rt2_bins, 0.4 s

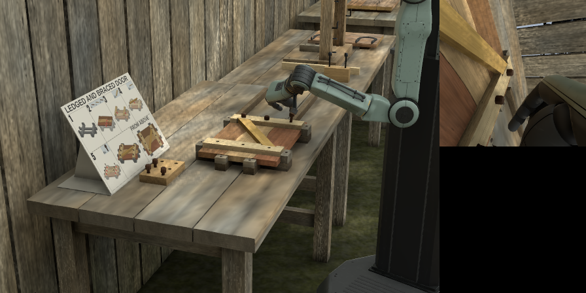R 142 -414 116, -71 -15 -69, 16 -99 4, 14, tips 19 33 149, 21 80 150, 8 52 89, -13 49 79. Base. Camera 2073 911 870, -71 -60 -36, -64 77 -1

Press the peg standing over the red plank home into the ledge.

0 129 125 117 128 128 128 225 128 128 128 128 128 128 128 128 128 128 128 128 128 128 128
